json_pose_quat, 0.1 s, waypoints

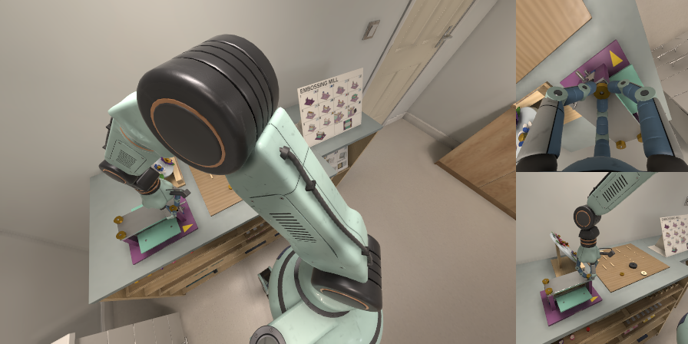R 386 329 124, 0 0 -100, -48 88 0, 19, tips 0 -18 146, 16 9 146, -14 9 146. Base. Camera 33 176 691, 50 -27 -82, -47 -88 0
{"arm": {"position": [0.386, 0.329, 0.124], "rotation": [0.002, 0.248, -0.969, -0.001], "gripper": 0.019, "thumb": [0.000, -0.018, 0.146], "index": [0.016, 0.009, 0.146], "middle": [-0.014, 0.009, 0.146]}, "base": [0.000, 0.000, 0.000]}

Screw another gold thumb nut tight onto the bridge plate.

{"arm": {"position": [0.385, 0.329, 0.126], "rotation": [0.002, 0.010, -1.000, -0.001], "gripper": 0.005, "thumb": [0.000, -0.005, 0.140], "index": [-0.001, 0.001, 0.137], "middle": [0.002, -0.003, 0.136]}}
